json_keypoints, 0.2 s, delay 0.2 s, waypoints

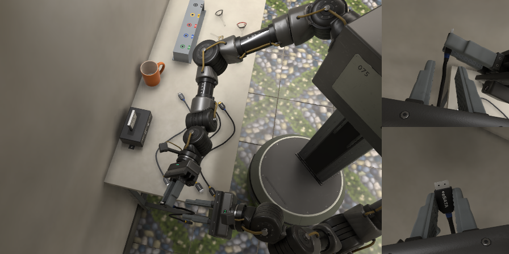R 741 -70 359, 81 56 13, 42 -42 -81, 21. L 701 -23 359, 69 -65 -32, -68 -73 1, 28. Camera 746 110 1203, -19 -37 -91, -85 52 -3
{"right": {"points": [643.1, -137.6, 343.3, 732.2, -61.3, 375.9, 749.5, -78.3, 343.0]}, "left": {"points": [618.1, 54.7, 397.4, 684.3, -40.8, 358.9, 717.2, -5.7, 358.3]}}

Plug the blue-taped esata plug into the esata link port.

{"right": {"points": [625.5, -168.1, 348.8, 724.9, -100.2, 353.4, 730.4, -110.2, 337.0]}, "left": {"points": [559.5, 122.4, 411.7, 620.8, 22.0, 373.0, 662.8, 66.5, 372.4]}}
